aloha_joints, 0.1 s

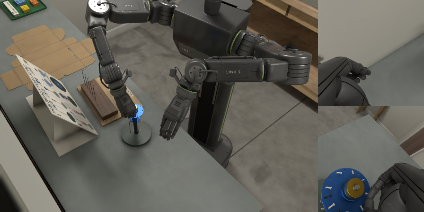R joints 107 37 -117 100 114 -46 -25, 501 -81 175, -4 -14 -99, 22 96 -15, 0, tips 14 33 91, 16 43 92, 6 37 53, -9 36 47, -18 35 43. L joints 130 43 -116 107 85 -67 64, 546 159 347, 0 0 -100, -100 0 0, 81, tips 13 10 103, 18 -89 104, 3 -90 105, -11 -90 102, -24 -88 86. Torso joints 784. Base. Camera 1061 493 1155, -52 -39 -76, -60 80 0
[2.276, 0.750, -2.016, 1.868, 1.490, -1.172, 1.125, 1.00, 0.013, 0.010, 0.103, 0.018, -0.089, 0.104, 0.003, -0.090, 0.105, -0.011, -0.090, 0.102, -0.024, -0.088, 0.086, 1.873, 0.646, -2.035, 1.749, 1.984, -0.795, -0.440, 0.00, 0.014, 0.033, 0.091, 0.016, 0.043, 0.092, 0.006, 0.037, 0.053, -0.009, 0.036, 0.047, -0.018, 0.035, 0.043, 0.784, 0.000, 0.000, 0.000]

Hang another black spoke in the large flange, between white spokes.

[2.276, 0.750, -2.016, 1.867, 1.490, -1.173, 1.125, 1.00, 0.013, 0.010, 0.103, 0.018, -0.089, 0.104, 0.003, -0.090, 0.105, -0.011, -0.090, 0.102, -0.024, -0.088, 0.086, 1.886, 0.652, -2.025, 1.751, 1.993, -0.811, -0.441, 0.00, 0.014, 0.030, 0.091, 0.016, 0.046, 0.092, 0.006, 0.037, 0.054, -0.009, 0.036, 0.046, -0.018, 0.034, 0.044, 0.784, 0.000, 0.000, 0.000]
